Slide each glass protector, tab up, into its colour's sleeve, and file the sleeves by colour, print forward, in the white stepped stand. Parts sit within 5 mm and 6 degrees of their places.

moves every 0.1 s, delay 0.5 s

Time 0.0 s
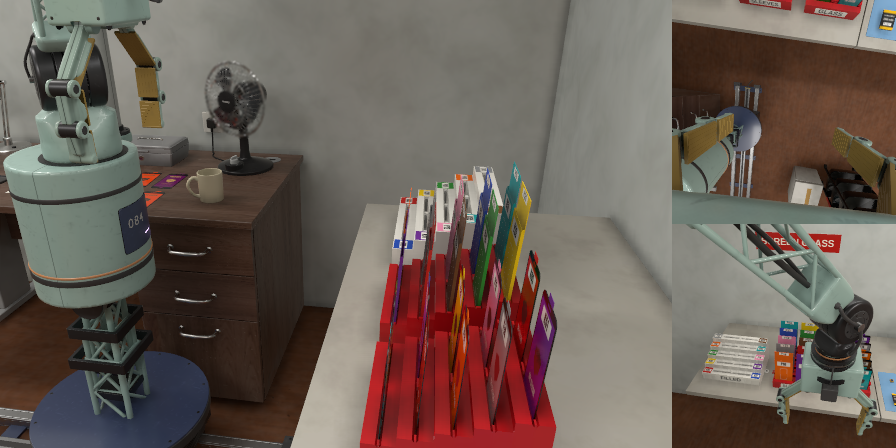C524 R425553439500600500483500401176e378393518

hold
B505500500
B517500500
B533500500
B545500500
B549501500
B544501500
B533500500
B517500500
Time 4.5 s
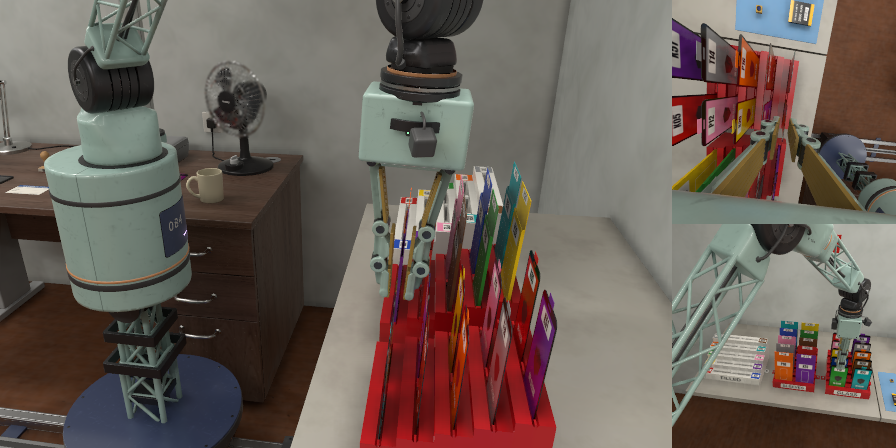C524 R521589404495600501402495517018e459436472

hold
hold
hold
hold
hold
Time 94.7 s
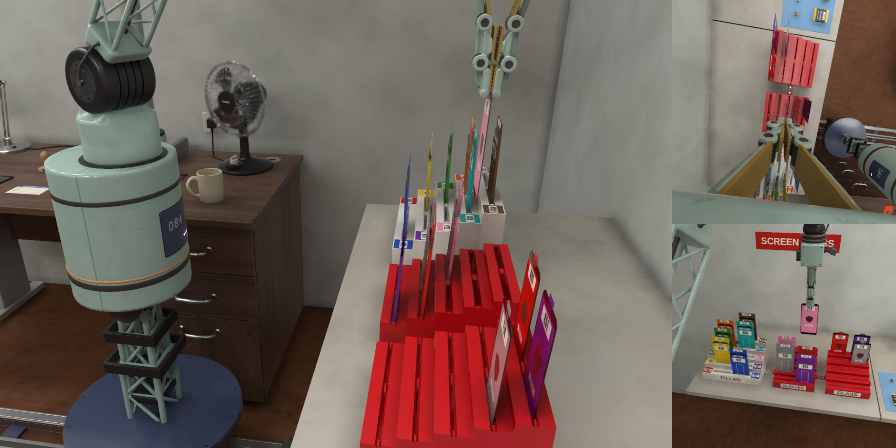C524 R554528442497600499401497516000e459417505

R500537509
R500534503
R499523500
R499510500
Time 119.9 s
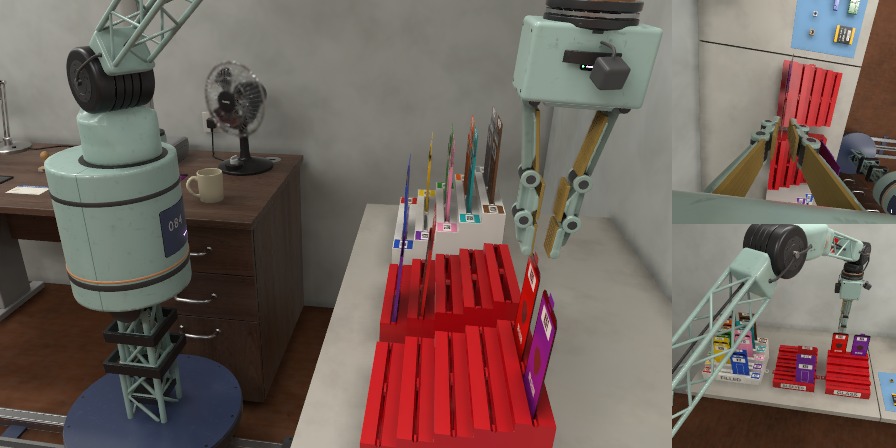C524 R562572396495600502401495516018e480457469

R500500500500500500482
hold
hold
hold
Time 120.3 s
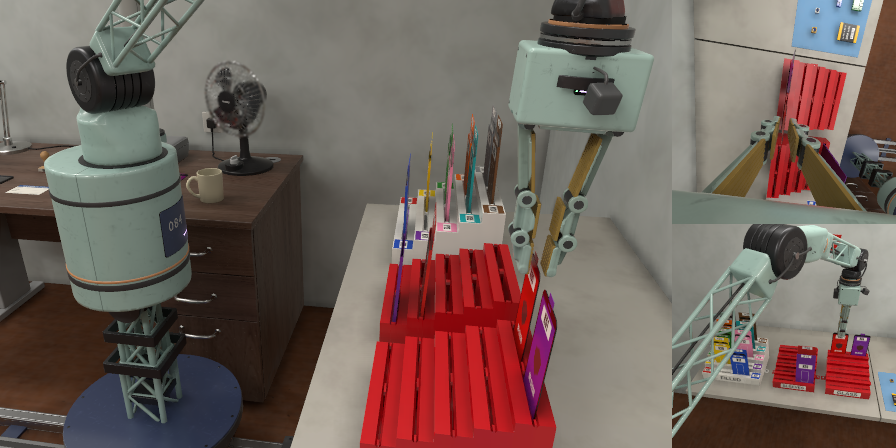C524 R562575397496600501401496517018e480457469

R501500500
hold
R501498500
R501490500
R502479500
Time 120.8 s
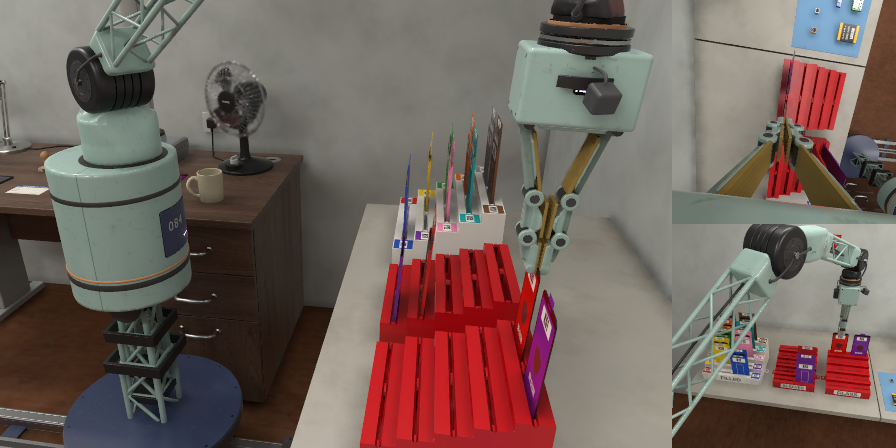C524 R562575397496600501401495516000e480457469

R502462501
R501452502
R496447509
R491449517
R485455527
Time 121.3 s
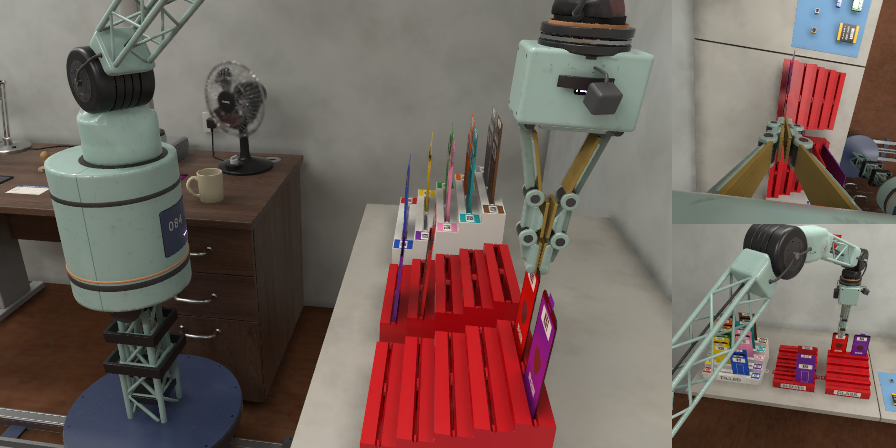C524 R563571397496600501401496516000e480456470

R481460534
R477466540
R476470543501500501500
R475473544
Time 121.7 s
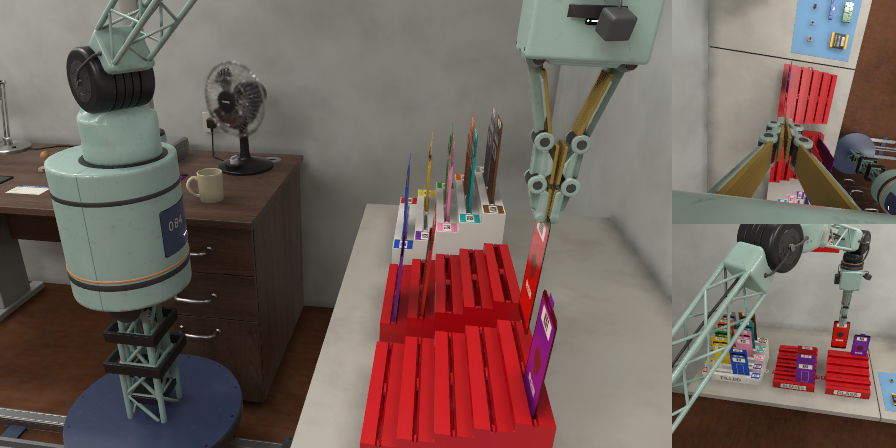C524 R561551400496600500401496517000e475447475

R475475544
R476479542
R478485538
R483499530
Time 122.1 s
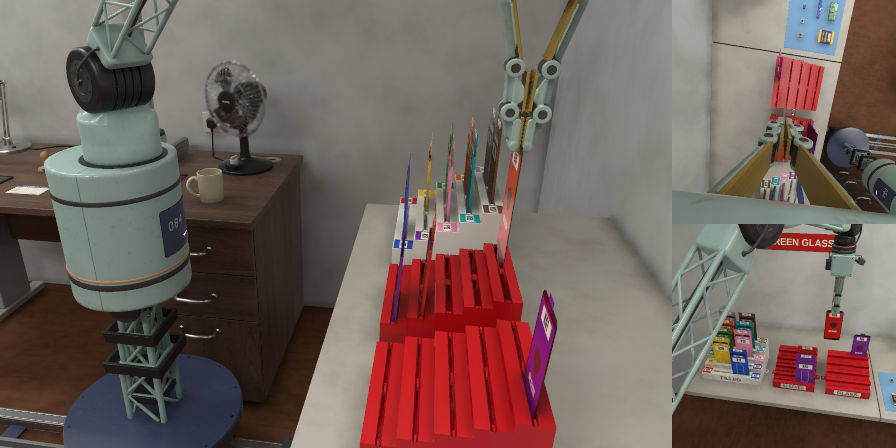C524 R554538413497600499401497517000e464429488

R487513522
R493529511
R496537504
R498533500
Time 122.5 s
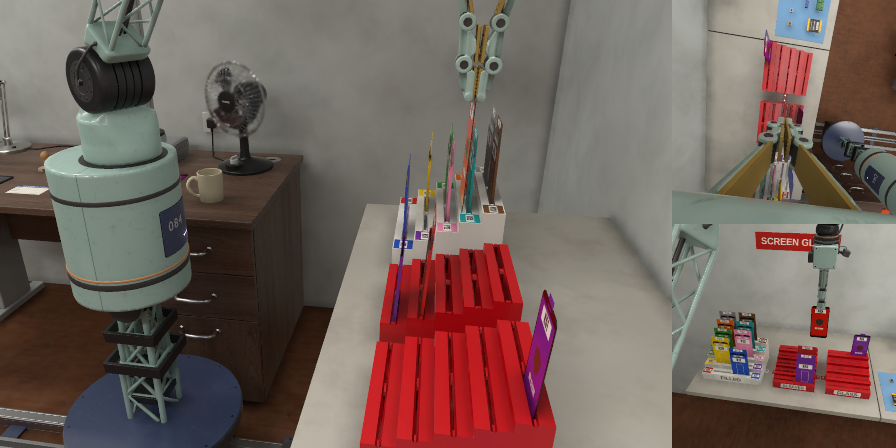C524 R543528433497600499401497516000e453415501

R499522500
R499509500
hold
hold
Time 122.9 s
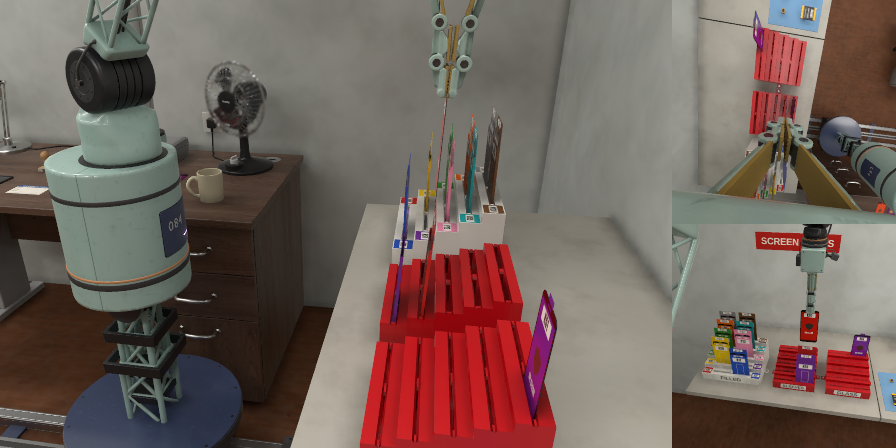C524 R539535439496600500401496516000e452414503

hold
R503507500
R505514499
R504521499
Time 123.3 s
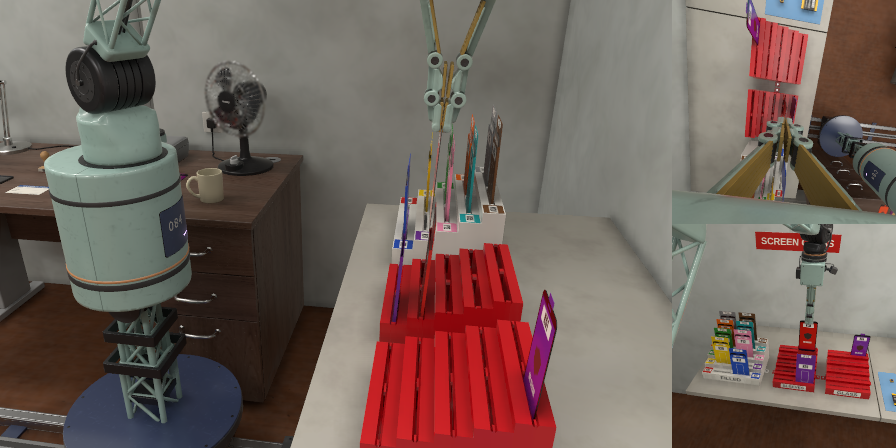C524 R538543439496600501401496516000e453415502

R501525500
R500532501500500500500
R500539500
R501544499
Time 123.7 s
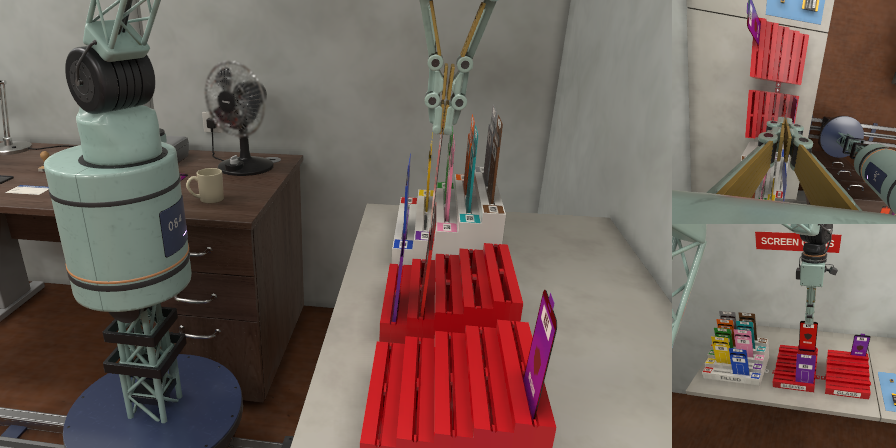C524 R540545438496600501401496516000e454416501

R502542500500500500500
R502533500499500500500
R503525500499500500509
R503515500
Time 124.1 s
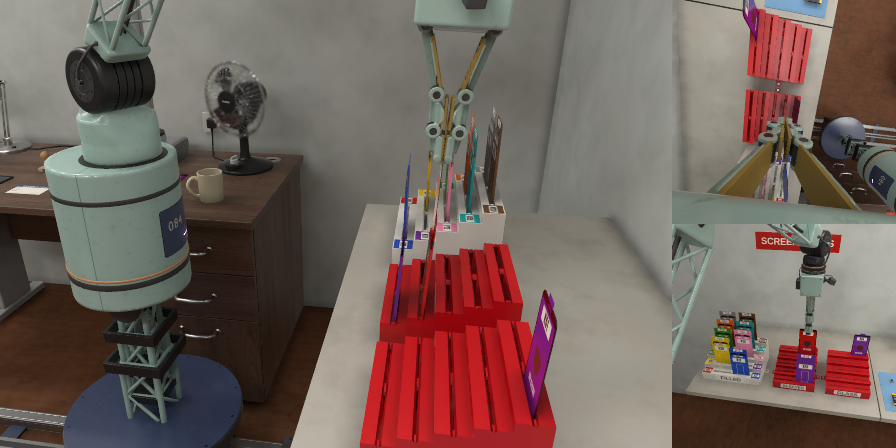C524 R540558438495600501402495516000e459420499

hold
hold
hold
hold
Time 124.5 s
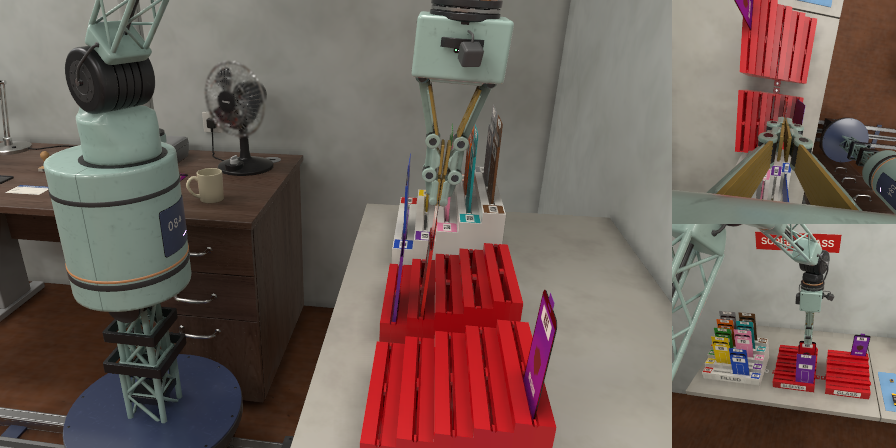C524 R539572438494600501402494516000e464425495

hold
hold
R502511500
R501521500
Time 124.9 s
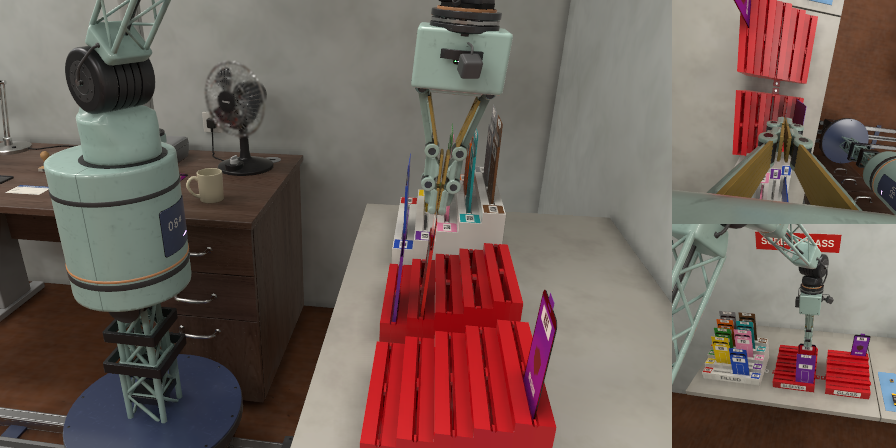C524 R540574438494600501402494516006e464425495

R501525500
R501518500500500499490
R500509500
R498504500
hold
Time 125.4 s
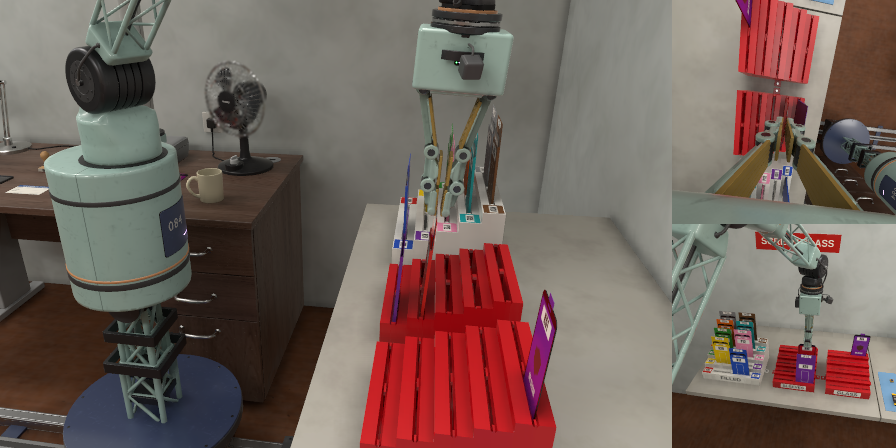C524 R540576439494600501402494516006e466427494

hold
hold
R501500500500500500500
hold
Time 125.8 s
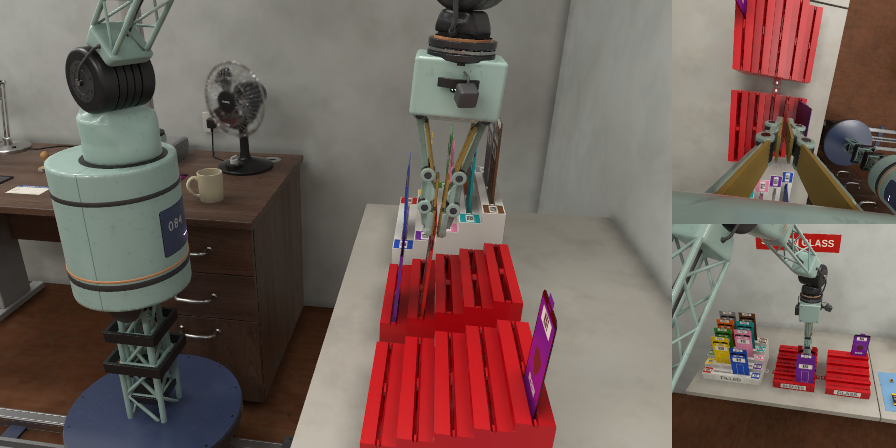C524 R538583439494600501402494516002e467428493

hold
R502489500
R502477500
R503458500
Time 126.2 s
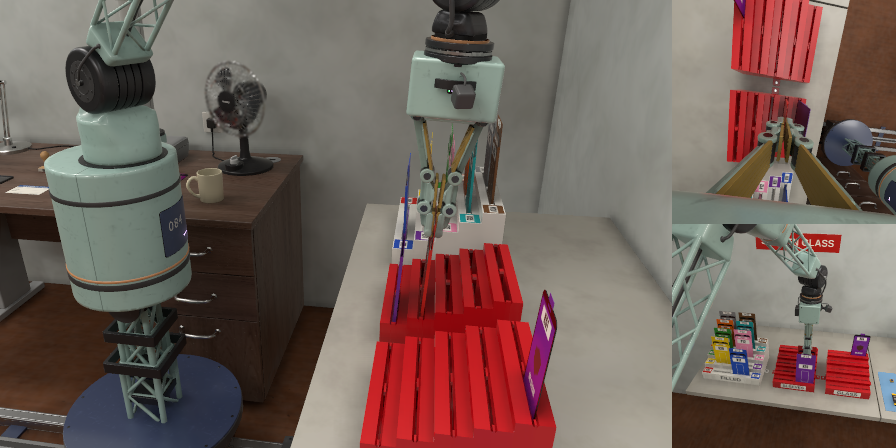C524 R538583439494600501402494516001e467428493

R503449502
R503448512
R503454524
R502462539500500500500
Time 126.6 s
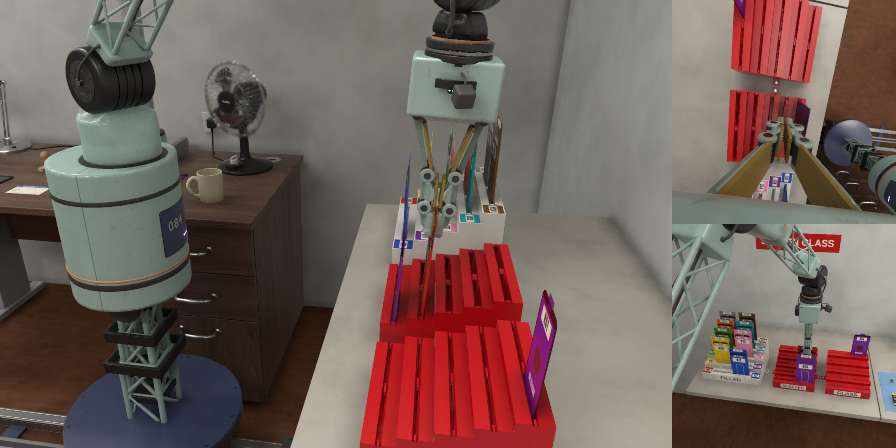C524 R539579439494600501402494516001e465426494

R502470549
R501476555
R501478557501500500500
R501478557
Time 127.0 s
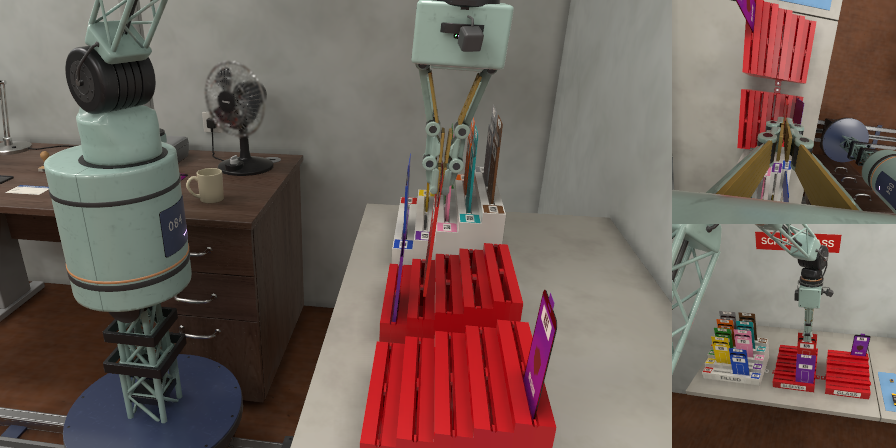C524 R540561442495600501401495516001e458418501

R501478556502500499500
R501479556502500499500
R501479557
R501478557502500500500
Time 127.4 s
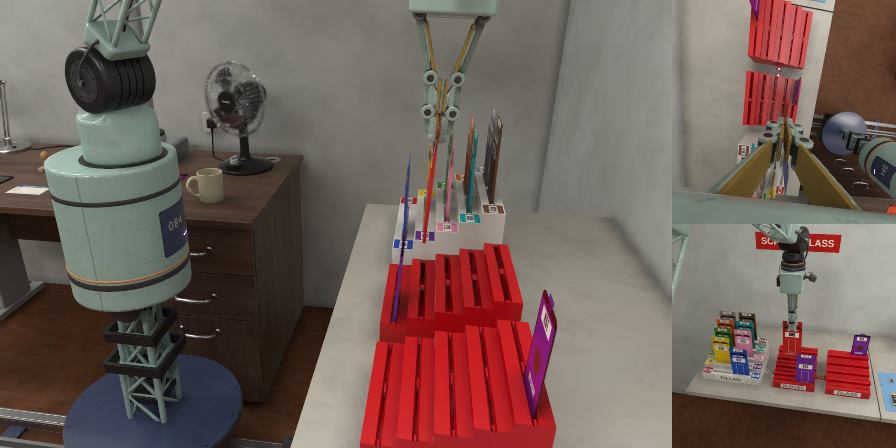C524 R541548465496600499401496516001e452409516

R502479556502500500500
R501478556502500499500
R501479557
R501481558502500499500
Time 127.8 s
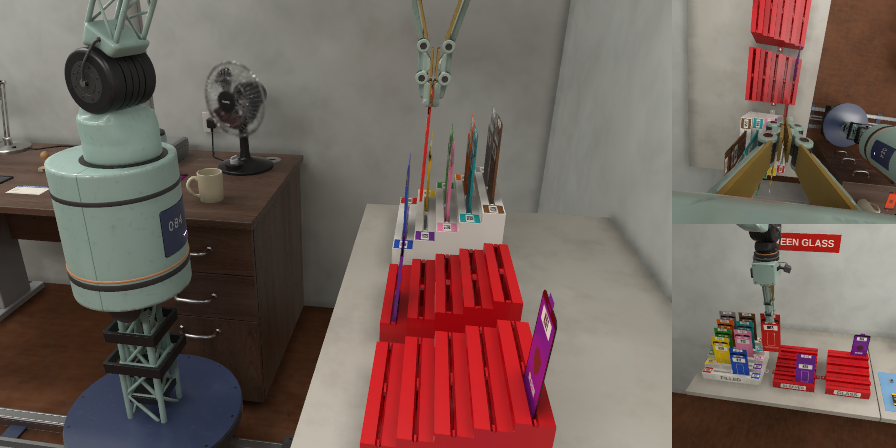C524 R541540485498600499401498516001e445402529

R501486558
R502495556
R502506552502500499500
R502524542
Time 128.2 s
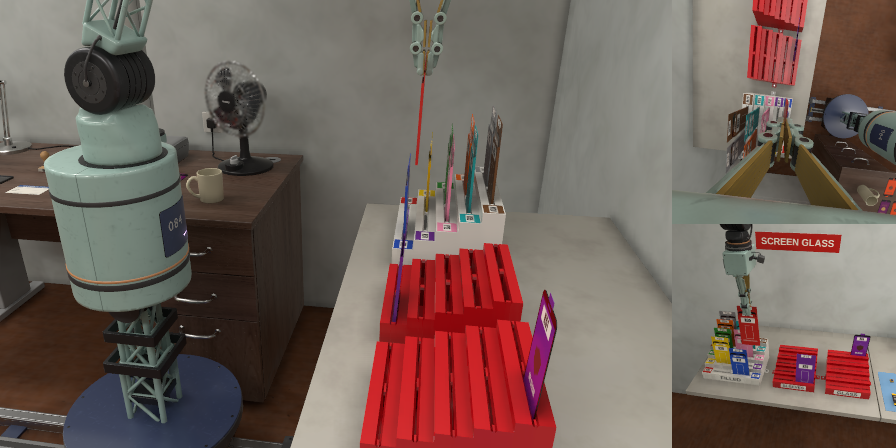C524 R541531508499600498401499516001e438398541

R500538530
R502551515
R501558506
R501560500
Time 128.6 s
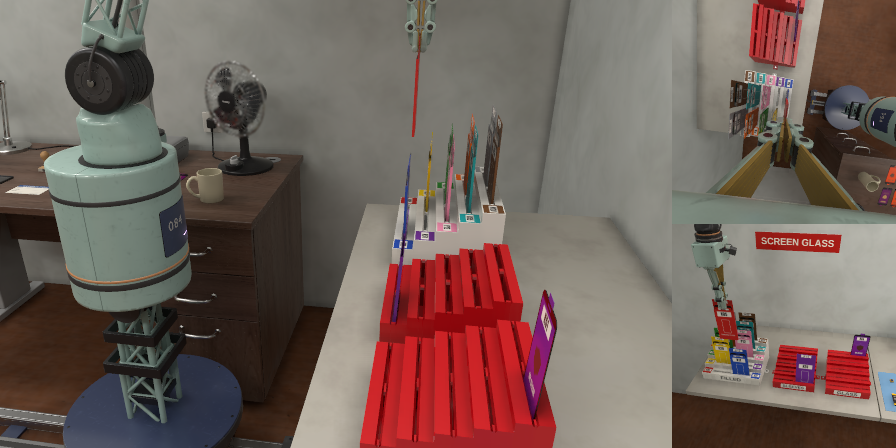C524 R542527534501600498401501517001e434396549

R500560499
R500556499
R500549500
R500536500
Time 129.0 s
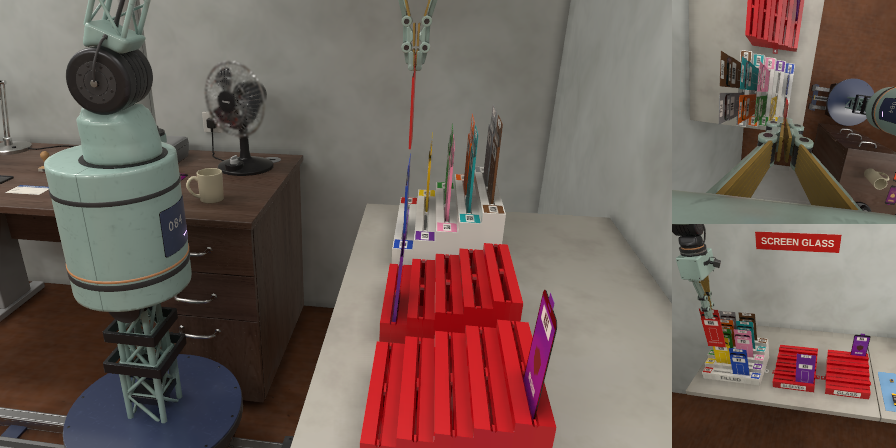C524 R542543542501600499401501517001e442399551

R500524500
R500511500
R500504500
hold
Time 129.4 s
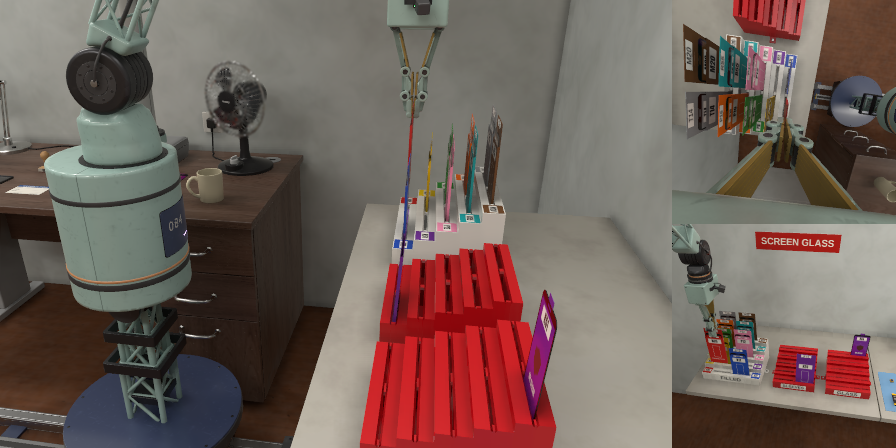C524 R542569542500600500401500517001e455405550

hold
hold
R500507500
R500515499
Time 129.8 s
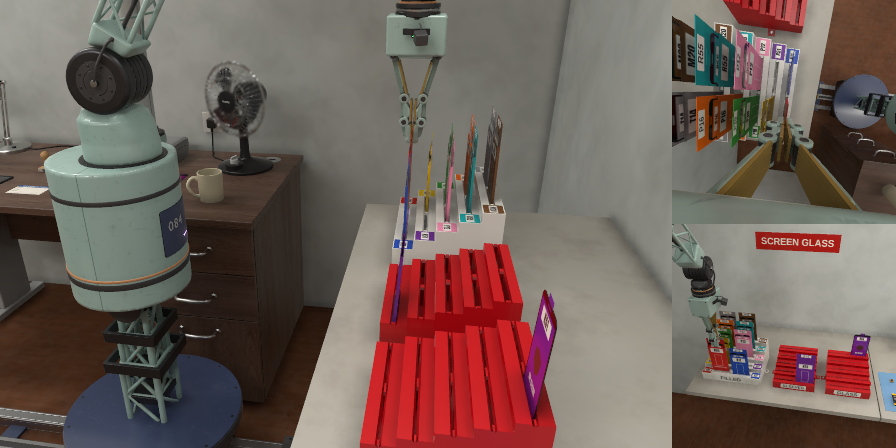C524 R543576542501600500401501517001e459407550

R501523499
R500524500
R500519500
R500511500500500500510
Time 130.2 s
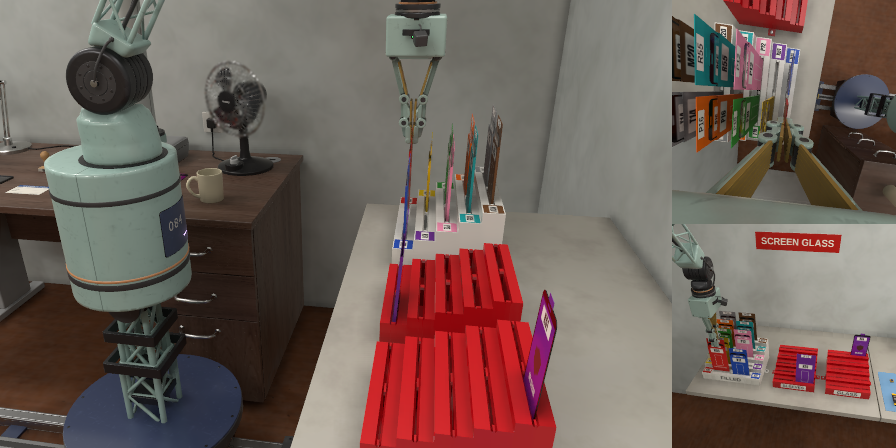C524 R542576542501600500401501517001e459408549

R500503500500500500509
hold
hold
hold
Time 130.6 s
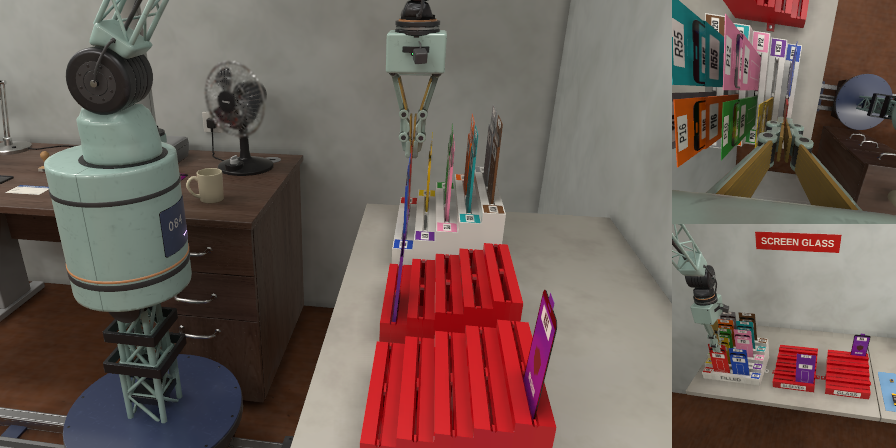C524 R543586542501600500401501517001e465411549

hold
hold
R500490500
R500479500500500500508
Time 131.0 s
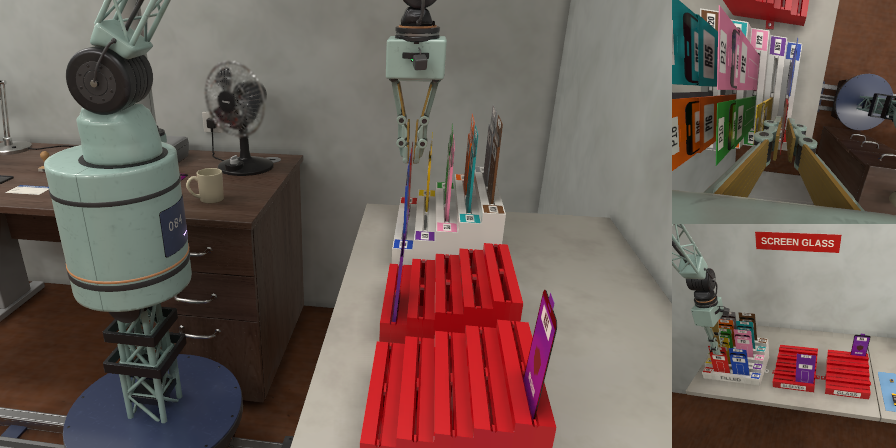C524 R543586542500600500401500517010e466412549

R499464499
R499457497
R501458487500500500500
R502467475
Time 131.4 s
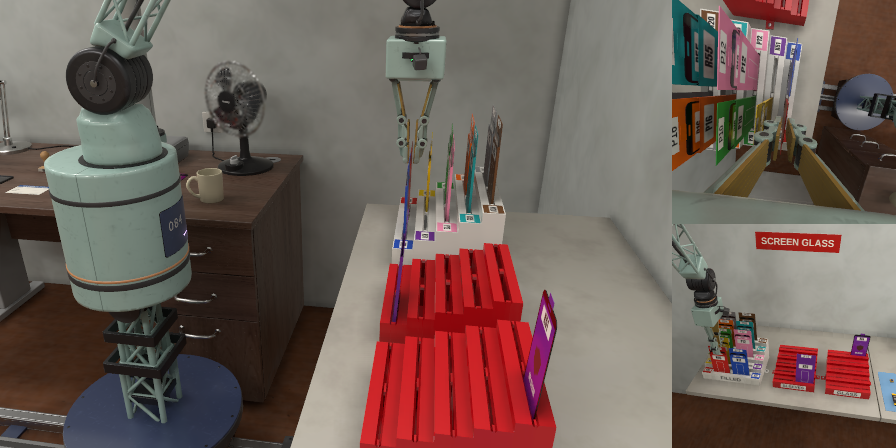C524 R543585542500600500401500517010e465411549

R504480460
R505488449
R506495443
R506497442499500501500
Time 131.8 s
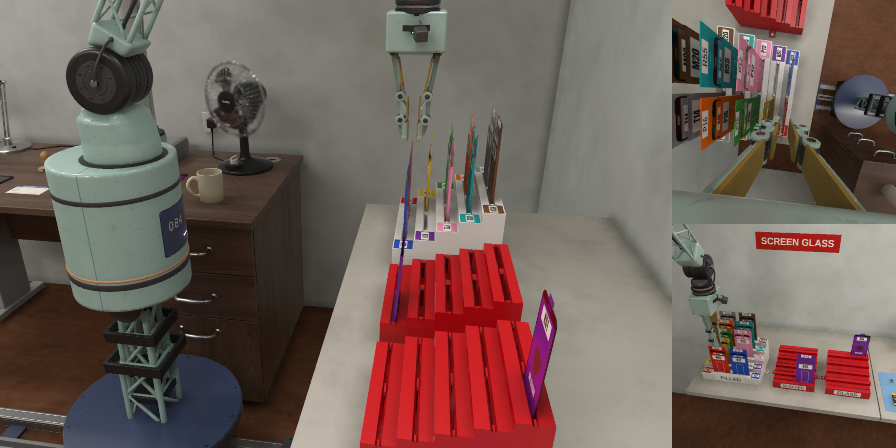C524 R543567539502600500401502516018e455405549

R506499442
R505499442498500501500
R505498442498500501500
R505498442
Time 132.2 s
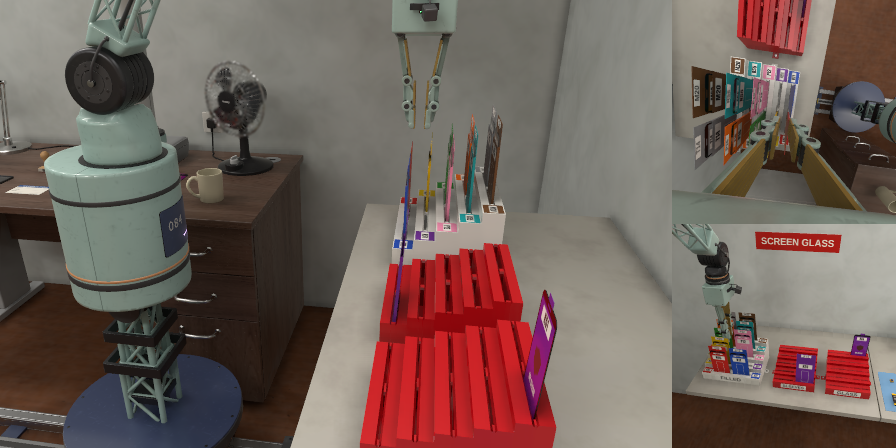C524 R545562518501600501401501516018e453405540

R506498442498500501500
R506498442
R506499442
R505499442499500500500
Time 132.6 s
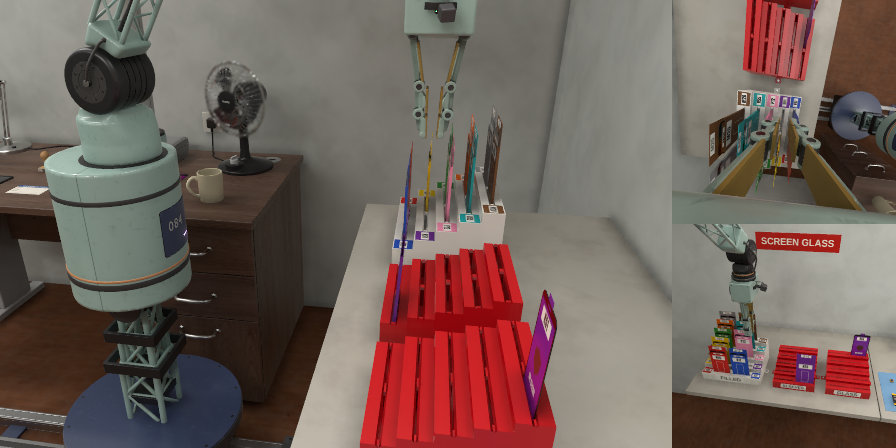C524 R547561494499600502401499516018e456409529

R505498442499500501500
R506498442
R506498442
R505499443498500500500
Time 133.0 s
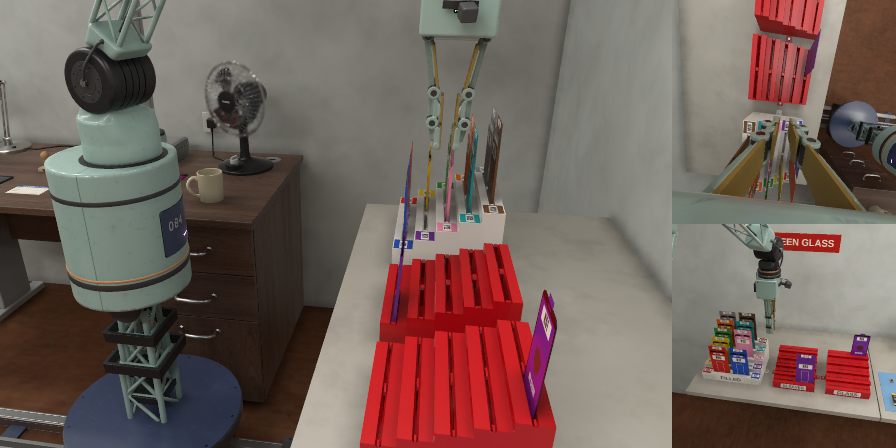C524 R549560470498600502401498516018e460414516

R506498442
R506499443498500500500
R506499443
R506498442498500500500
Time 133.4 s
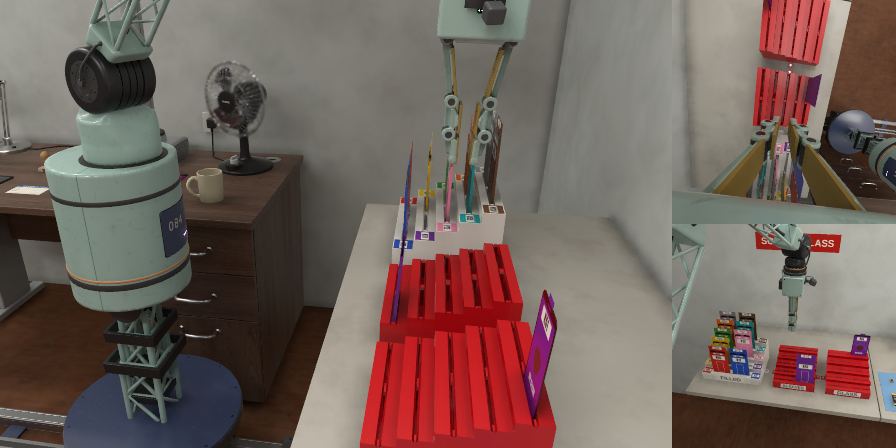C524 R551559450497600502401497516018e464421503

R506498442
R506499443498500500500
R506499443
R507500442
